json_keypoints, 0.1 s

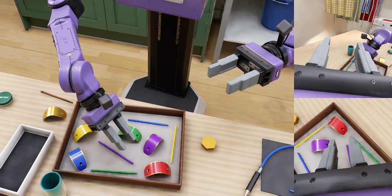R 676 108 98, 22 67 -70, 95 -31 0, 27. L 580 304 314, 76 -65 0, -65 -75 -12, 52. Camera 1045 309 768, -60 -23 -77, -35 94 0
{"right": {"points": [649.8, 26.9, 182.7, 654.0, 115.1, 98.2, 698.2, 100.7, 98.1]}, "left": {"points": [489.0, 382.1, 313.6, 556.4, 276.5, 309.6, 603.3, 330.8, 318.2]}}

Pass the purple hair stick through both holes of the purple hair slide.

{"right": {"points": [651.9, 26.9, 175.9, 656.4, 115.0, 91.4, 700.6, 100.6, 91.4]}, "left": {"points": [517.3, 344.0, 292.2, 598.8, 248.8, 287.7, 637.8, 309.5, 292.7]}}
